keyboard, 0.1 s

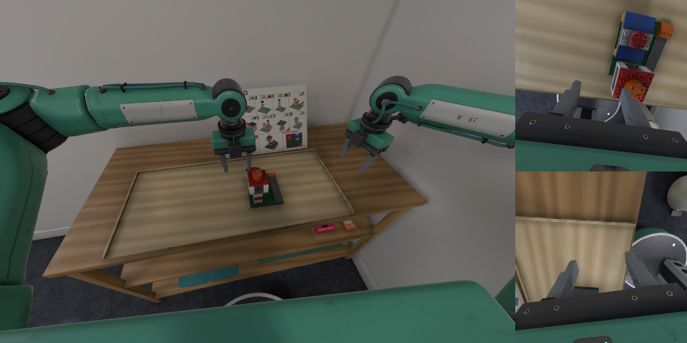R 308 379 406, -1 100 0, 41 0 -91, 70. L -63 375 375, 0 100 0, 99 0 16, 59. Base. Camera 570, 0 73 69, 100 0 0

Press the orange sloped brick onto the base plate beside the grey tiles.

L> a19 s18
